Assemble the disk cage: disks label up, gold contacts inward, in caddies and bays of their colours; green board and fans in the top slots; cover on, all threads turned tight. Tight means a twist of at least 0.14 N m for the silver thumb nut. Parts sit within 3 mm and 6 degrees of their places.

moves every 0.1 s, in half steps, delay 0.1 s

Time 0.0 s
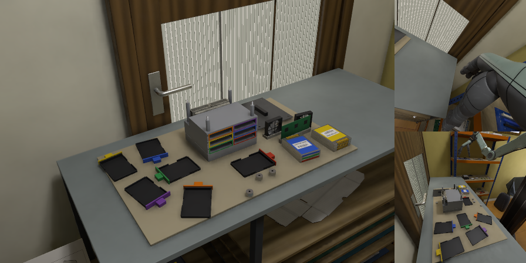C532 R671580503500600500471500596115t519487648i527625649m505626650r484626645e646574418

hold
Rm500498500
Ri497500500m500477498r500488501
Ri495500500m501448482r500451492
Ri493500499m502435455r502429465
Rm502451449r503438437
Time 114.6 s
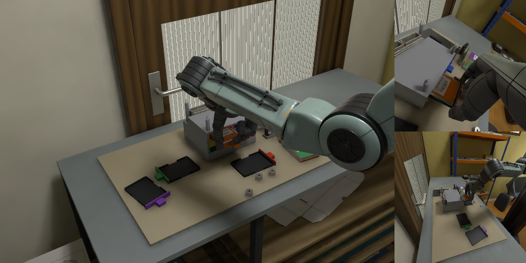C532 R515637460493599511586500551046t515510648i519598650m506552639r486549571e556582375

R497500503t503519499i502481498m500501500
Rt499500500i500499500m500499500
Rt500499500i500501500m500500501
Rm500500501
R500502496505500504500t501500500i501500500m500501500
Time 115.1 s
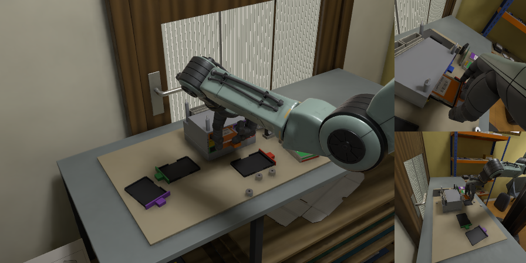C532 R515637460493599512586500551049t514508648i518601650m506552639r486549571e556582375

R505504487512500507500t501499500m500499497
R511506478518500509500t503497500i500504500m501494472r500499504
R514506475519500512500t503496500i500508500m501496463r500499507
R512506479517500511500t503498500i500509500m501501464
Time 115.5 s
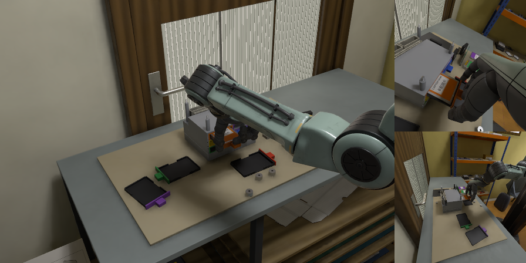C532 R516638458488597521586500551049t516506648i519603650m507547622r487548573e561586369

R508506484514502508500t502500500i500503500m500505479r500500505
Ri500498500m500502492
R500502500502500501500m500502495
Rm500502496r500500501
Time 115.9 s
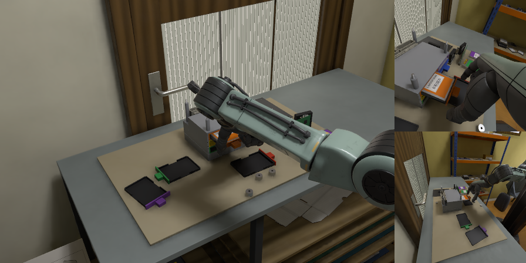C532 R517639455483594530587500550054t519506648i519607650m508550594r487548579e566591363

hold
Rt501503500i501498500
Rt501506500i501495500
Rt500510500i500492500
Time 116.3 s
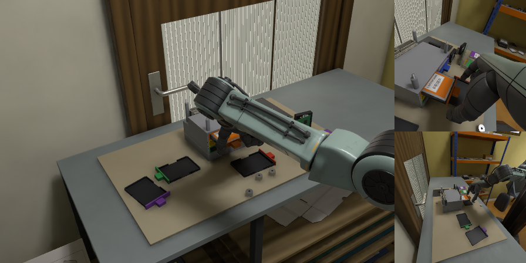C532 R517639455483594529586500550053t519507648i519606650m508552590r487548579e566591363

R499500502t500511500i500490500
Rt500512500i500489500
Rt500499500i500498500
R499500502t501507499i501492499m500500498r500500499
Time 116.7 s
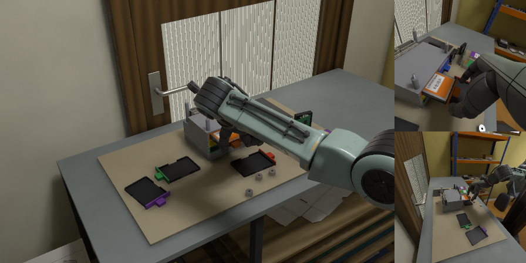C532 R517639455483594529586500550034t519520648i520594650m508552590r487548579e566591363

Rt500499500i500499500m501500500r500501500
R496500505t500504500i500495500m501500500
R494500510i500499500m500500501r500500501
R491498518t501513498i501486498m500500498r500500498
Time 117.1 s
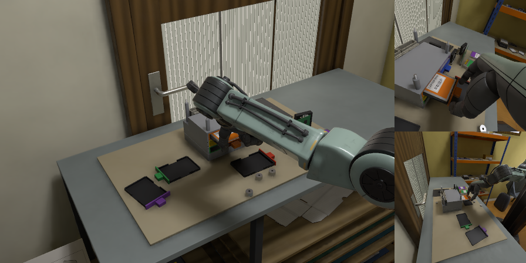C532 R516639456483594529586500550032t519521648i520591650m508552589r487549579e566591363

R486496525t503523496i503477495m500499496r500500496
R481496531i503478496
R478498534t503514498i502486497m500500496r500500496
R475496537t502504500i500495500m500500496r500500497
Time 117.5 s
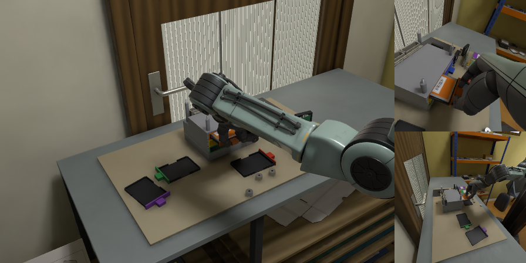C532 R514639460484594529587500550008t518537646i521576647m508551586r487549576e563588367

R477496536t502501501i500498501m500500496r500500497
R480496535t502499501i500499501m500500496r500501497
R481498531m500500496r500501497
R484498526m500501498
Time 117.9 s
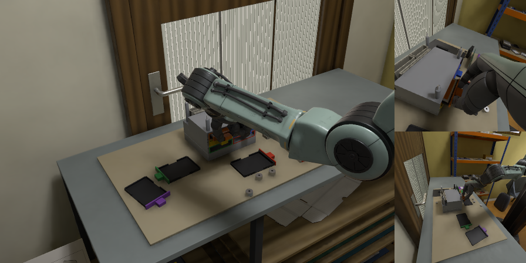C532 R511638466484594529587500550009t518536647i521576649m509552581r486549572e558584372

R487498523t502499501i500500501m500501500r500501500
R488498519i500501501m500501503r500500502
Rt501498501m499500504r500499503
Rt501500500m499500504r500499504
